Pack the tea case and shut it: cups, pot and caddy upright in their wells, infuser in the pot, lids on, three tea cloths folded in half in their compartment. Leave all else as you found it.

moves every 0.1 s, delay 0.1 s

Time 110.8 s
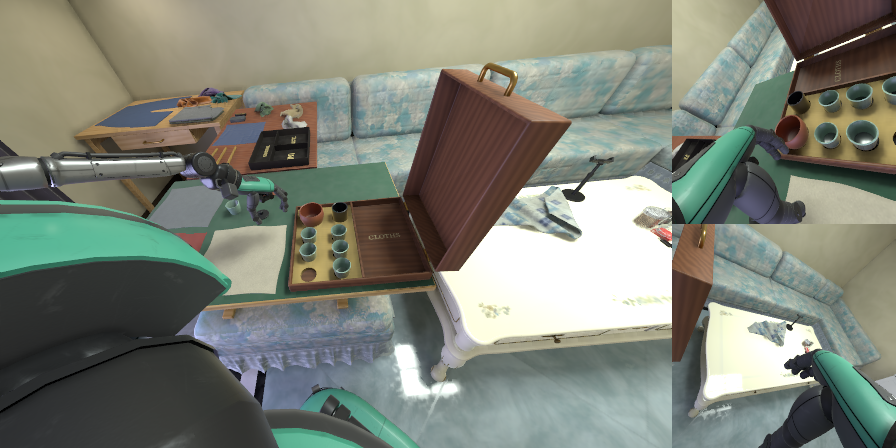C546 R601532273500600500556500583096t515488623i521606624m504606625r487607622l472604602e617535191 L444605365501600499425500433063t515492624i524414625m507414625r490460566l478461560e386522285 E535540

L462499530501486501500
L462499530501485500500i500499500
L462499529500485500500
L462499529500485501500t500501500i500498500m500499500
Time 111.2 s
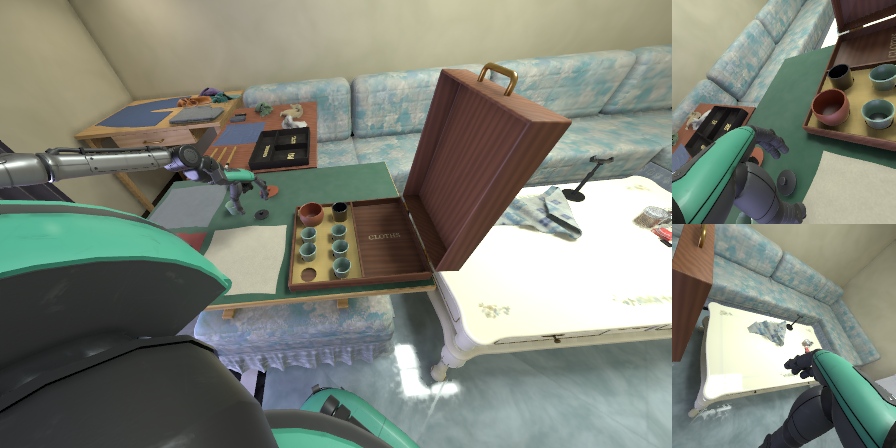C546 R601532273500600500556500583096t515488623i521606624m504606625r487607622l472604602e617535191 L428605378501600500442500419066t515494624i524413625m507412625r490460566l478461560e387523287 E535540

L463499529501485501500
L463499529501485501500t500502500m500499500
L463500529500486501500
L466502527500487500500t500501500
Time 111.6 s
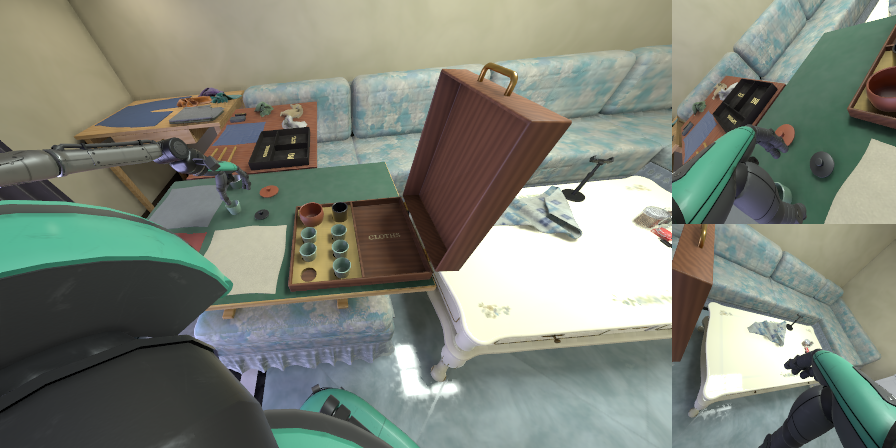C546 R601532273500600500556500583096t515488623i521606624m504606625r487607622l472604602e617535191 L409605391501600500463500407069t515495624i524411625m507411625r490460566l478461560e388526292 E535540

L474508521501490500500
L482515514501494501500
L489516509
L494514505
